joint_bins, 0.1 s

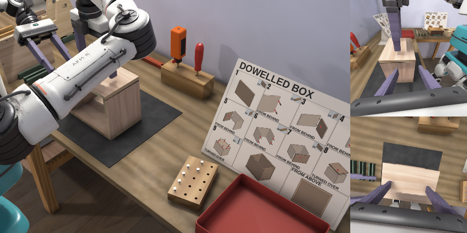R joints 105 15 -95 81 104 -91 72, 491 -41 200, 1 0 -100, -13 -99 0, 120. L joints 103 46 -125 84 -11 61 87, 473 108 158, -17 -84 -51, -98 12 14, 70. Torso joints 408. Base. Camera -192 -743 812, 65 40 -65, 54 -84 1

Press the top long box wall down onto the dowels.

128 128 128 128 128 128 128 239 119 115 128 104 132 145 132 139 128 128 128 128
